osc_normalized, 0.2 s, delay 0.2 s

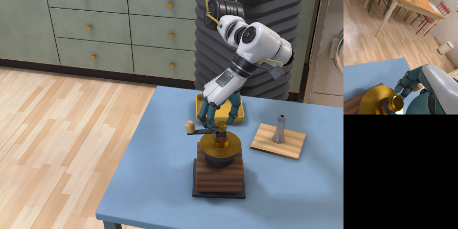R 507 -536 197, 2 0 -100, -13 -99 0, 35, tips 15 22 124, 24 72 125, 6 72 125, -10 41 66, -22 39 60. Base. Camera 1187 -1091 902, -68 41 -61, 54 84 -3

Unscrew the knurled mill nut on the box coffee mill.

[0.002, 0.001, 0.004, 0.002, 0.004, -0.197, 0.54, 0.001, 0.008, 0.000, 0.002, -0.018, 0.002, 0.000, -0.026, 0.000, 0.000, 0.000, 0.000, 0.000, 0.000, 0.000, 0.000, 0.000, 0.000]
